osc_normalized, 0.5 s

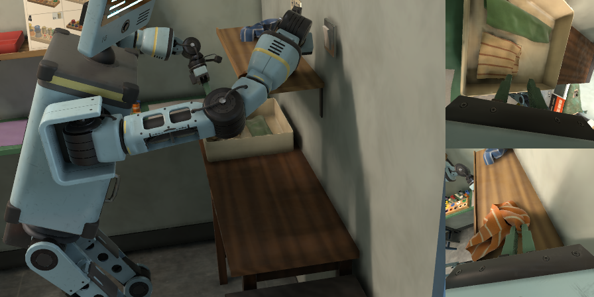R 622 60 425, 9 75 -66, 99 -12 1, 10. L 422 518 144, 26 -46 -85, -6 -88 46, 33. Base. Camera 252 -1578 994, 8 89 -45, 99 -13 -8

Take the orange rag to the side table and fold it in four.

[-0.145, -0.122, 0.448, 0.129, -0.034, -0.280, 0.91, -0.107, -0.634, 0.106, -0.210, -0.183, -0.045, 0.32, 0.000, 0.000, 0.000]
